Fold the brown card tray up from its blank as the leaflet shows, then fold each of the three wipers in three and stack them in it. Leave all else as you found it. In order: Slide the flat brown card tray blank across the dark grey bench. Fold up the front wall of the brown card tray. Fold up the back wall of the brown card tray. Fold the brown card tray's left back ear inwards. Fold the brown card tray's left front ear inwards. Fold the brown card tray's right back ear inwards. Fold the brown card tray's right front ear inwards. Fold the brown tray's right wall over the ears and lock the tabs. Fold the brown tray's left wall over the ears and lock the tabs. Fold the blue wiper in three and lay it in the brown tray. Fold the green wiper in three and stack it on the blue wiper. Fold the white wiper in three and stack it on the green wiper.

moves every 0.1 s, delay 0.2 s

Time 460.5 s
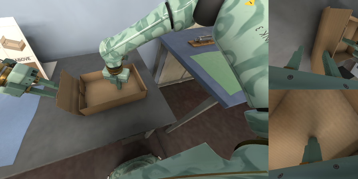C554 R482600324500600500598500478000e545511317 L423577303552583518578445528045e369540226 E483554

L511500505501500496505
L511501504501500496500
L511501504501500497503
L512502505501500498500
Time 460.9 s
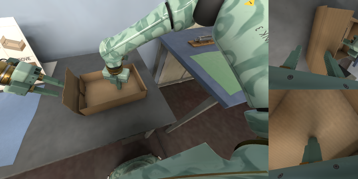C554 R482600324500600500598500478000e545511317 L427576305556580520575440527055e370541228 E483554

L512503505501500498500
L512504505501500498500
L512505505500500498500
L512505504
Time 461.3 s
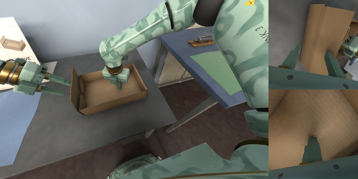C554 R482600324500600500598500478000e545511317 L432577307559578521573437526058e370543230 E483554

L511505504
L511506504500501501500
L510506504500501502500
L508505503499500503500
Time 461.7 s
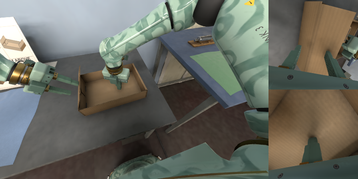C554 R482600324500600500598500478000e545511317 L437579308560577521573436526057e372544233 E483554

L506504502498500503500
L505505502498500504500
L505505502499500504500
L503503502499501503500
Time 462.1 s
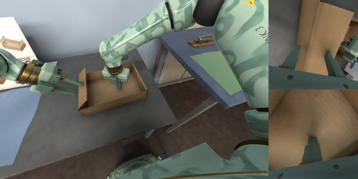C554 R482600324500600500598500478000e545511317 L440581309557580520575440527057e373544237 E483554

hold
hold
L502504501499500503497
L503506502498500505494
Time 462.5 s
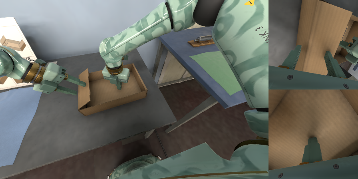C554 R482600324500600500598500478000e545511317 L441581310554582519577443527057e373543238 E483554

L502507501497500506500
L501508501497500507500
L501508501497500508500
L501507501497500509496
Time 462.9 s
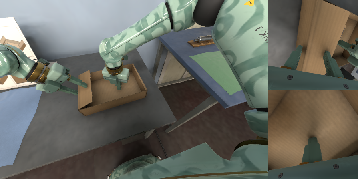C554 R482600324500600500598500478000e545511317 L442583310548586517581449529052e375542242 E483554

L501507501497500509500
L500507501497501509500
L500507500496501509500
L500506500496500509497
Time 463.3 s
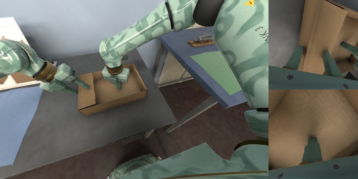C554 R482600324500600500598500478000e545511317 L442586310537592513587461531048e378540248 E483554

L500506500497500509500
L499507501497500509497
L499507501497500508500
L499507501497500507497
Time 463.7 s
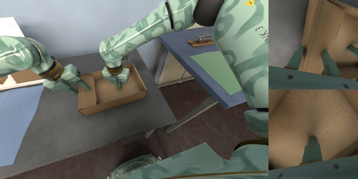C554 R482600324500600500598500478000e545511317 L443588310524597509591474532044e381536253 E483554

L499508501497500507500
L499509501498501507496
L499509500498500506500
L499510500498500505497
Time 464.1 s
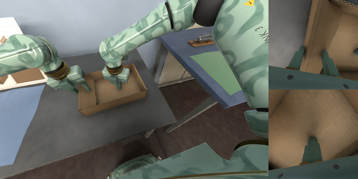C554 R482600325500600500598500478000e545512317 L442589310513599505593486533040e384534257 E483554

L499510500498500505500
L499510501498500505500
L499506501
hold
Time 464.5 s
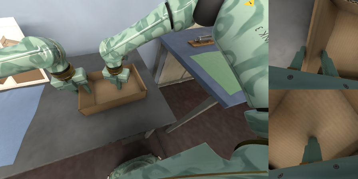C554 R482600324500600500598500478000e545511317 L442592310505600502594495534037e387533260 E483554

L499503500499501500500
hold
hold
hold
